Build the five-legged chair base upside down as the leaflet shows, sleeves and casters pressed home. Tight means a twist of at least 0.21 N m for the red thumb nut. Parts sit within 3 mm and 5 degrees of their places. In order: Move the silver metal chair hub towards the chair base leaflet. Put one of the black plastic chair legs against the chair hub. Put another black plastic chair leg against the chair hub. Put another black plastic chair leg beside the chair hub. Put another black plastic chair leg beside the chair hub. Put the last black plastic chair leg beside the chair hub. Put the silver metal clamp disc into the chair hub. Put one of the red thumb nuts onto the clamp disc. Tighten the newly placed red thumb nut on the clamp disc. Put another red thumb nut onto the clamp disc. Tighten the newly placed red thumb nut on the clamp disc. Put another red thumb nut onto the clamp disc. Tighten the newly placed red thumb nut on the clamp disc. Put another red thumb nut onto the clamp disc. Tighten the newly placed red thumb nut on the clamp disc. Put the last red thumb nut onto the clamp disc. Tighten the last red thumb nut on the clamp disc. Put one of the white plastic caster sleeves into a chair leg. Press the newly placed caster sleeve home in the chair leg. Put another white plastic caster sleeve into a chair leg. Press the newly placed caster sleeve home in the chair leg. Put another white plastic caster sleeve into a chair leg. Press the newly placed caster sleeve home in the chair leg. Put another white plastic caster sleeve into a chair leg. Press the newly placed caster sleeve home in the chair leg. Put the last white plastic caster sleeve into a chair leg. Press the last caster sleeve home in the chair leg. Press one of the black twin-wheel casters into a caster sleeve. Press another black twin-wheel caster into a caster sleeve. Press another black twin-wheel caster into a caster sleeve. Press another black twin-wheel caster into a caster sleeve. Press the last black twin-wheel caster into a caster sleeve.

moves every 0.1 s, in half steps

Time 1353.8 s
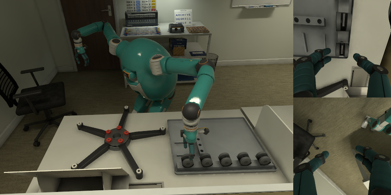C534 R362672631500600500588500453067t500457645i512541647m488542647e407612691 L546687407506600498502498400056t500537645i512464647m488464646e571614476

L499522498504500498500
L499542498505500497500
L501546497
L504540500
L503532501
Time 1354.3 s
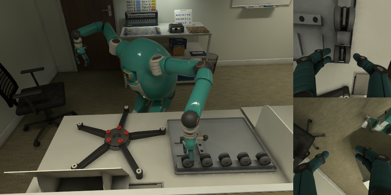C534 R362672631500600500588500453067t500457645i512541647m488542647e407612691 L546697407508600501502500400056t500537645i512464647m488464646e568614473

L503522501
L500512500
hold
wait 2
Lt500495500i500505500m500505500
hold
